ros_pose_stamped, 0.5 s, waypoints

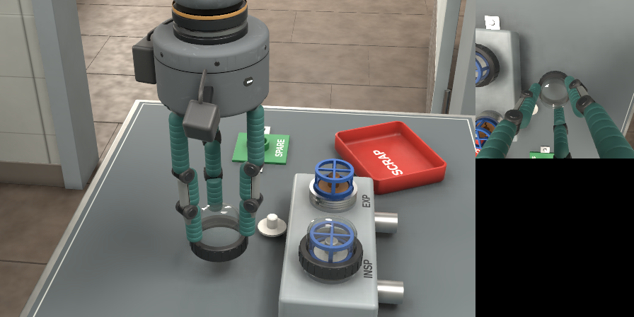R 457 55 69, 0 0 -100, -70 -72 0, 45. Camera 558 -514 505, -12 83 -54, 99 13 -2
pose: {position: {x: 0.4575, y: 0.0549, z: 0.0686}, orientation: {x: -0.927, y: 0.375, z: 0.000, w: 0.001}}
gripper: {position: 0.0446}

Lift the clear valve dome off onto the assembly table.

pose: {position: {x: 0.4541, y: 0.0530, z: 0.0291}, orientation: {x: -0.924, y: 0.381, z: 0.001, w: 0.001}}
gripper: {position: 0.0350}
